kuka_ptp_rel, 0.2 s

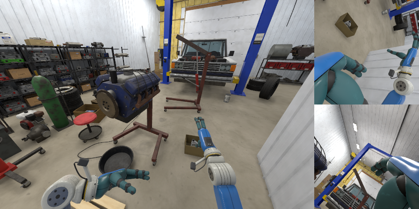R joints -2 3 -1 127 -2 -27 4, 589 -215 1147, 88 0 -47, 47 0 88, 96, tips 15 -27 114, 21 121 115, 4 122 116. L joints -10 10 5 142 79 -87 84, 340 59 1151, -23 -97 12, -72 25 64, 96, tips 15 12 123, 21 -106 124, 4 -106 125. Torso joints 725. Base. Head 0 27. Camera 142 2 1545, 89 0 -45, 0 -100 0

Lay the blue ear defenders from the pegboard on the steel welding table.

R: PTP_REL {A1 -0.01, A2 -0.05, A3 -0.04, A4 0.05, A5 -0.06, A6 -0.02, A7 -0.03}
L: PTP_REL {A1 -0.04, A2 0.01, A3 0.07, A4 0.01, A5 0.08, A6 -0.01, A7 -0.04}
SET_base({forward -48.4, left 15.6, turn_left 0.75})
